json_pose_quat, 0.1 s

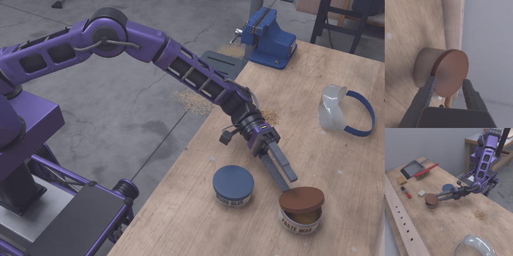R 761 182 69, 79 -58 -22, 18 -12 98, 43. Camera 807 -361 746, -33 62 -71, 88 47 0
{"arm": {"position": [0.761, 0.182, 0.069], "rotation": [0.560, 0.694, 0.355, 0.280], "gripper": 0.043}}

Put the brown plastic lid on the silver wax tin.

{"arm": {"position": [0.762, 0.181, 0.070], "rotation": [0.560, 0.694, 0.356, 0.281]}}
